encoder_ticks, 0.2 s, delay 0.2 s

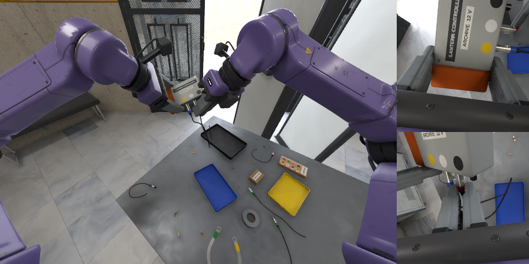R joints 116 37 104 102 87 93 16, 448 -3 373, 23 53 -82, 54 -77 -35, 9. L joints 119 49 101 112 74 86 -33, 493 73 387, 56 -45 -70, -83 -33 -45, 72. Torso joints 722. Base. Head 0 44. Camera 133 0 592, 72 0 -70, 0 -100 0
3368,2468,3228,3213,3035,3104,2229,9,3401,2607,3196,3319,2885,3023,1676,72,722,0,0,2048,2049,2549

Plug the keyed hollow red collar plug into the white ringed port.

3368,2468,3228,3212,3037,3107,2228,0,3403,2606,3195,3318,2886,3023,1674,62,722,0,0,2048,2049,2548
